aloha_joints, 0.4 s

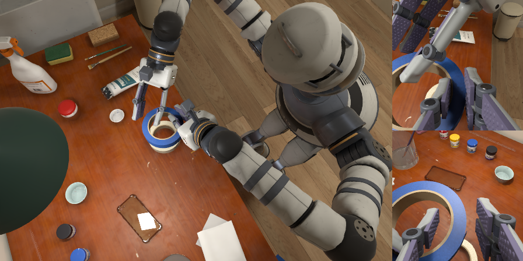R joints -5 125 -124 113 114 48 14, 491 -150 236, 57 46 -68, 63 -77 0, 44. L joints 152 24 80 99 -50 -40 169, 421 -113 230, 14 -76 -64, -98 -18 0, 16. Torso joints 337. Camera 517 186 887, -17 -34 -93, -88 48 -1
[2.661, 0.411, 1.394, 1.734, -0.873, -0.691, 2.958, 0.13, -0.079, 2.189, -2.160, 1.966, 1.986, 0.834, 0.241, 0.36, 0.337]

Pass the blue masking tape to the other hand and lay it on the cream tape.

[2.661, 0.412, 1.394, 1.734, -0.873, -0.690, 2.957, 0.00, -0.088, 2.188, -2.167, 1.975, 1.970, 0.818, 0.250, 0.03, 0.337]
